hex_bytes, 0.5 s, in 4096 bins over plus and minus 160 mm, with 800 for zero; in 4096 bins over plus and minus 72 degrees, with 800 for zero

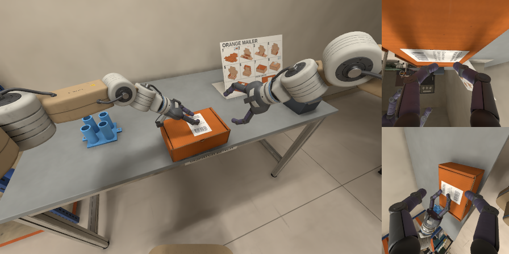R 140 329 427, -41 72 56, 29 69 -67, 80, tips 0 -48 146, 0 49 146. L 12 415 468, 68 65 35, -47 1 88, 30, tips 0 24 147, 0 -22 147. Base. Head 0 45. Camera 1302, 0 71 70, 100 0 0

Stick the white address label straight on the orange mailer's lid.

B057D662683F8007F85F78008008008008008008767F48AE800800800C61800800800800800800800800800800800
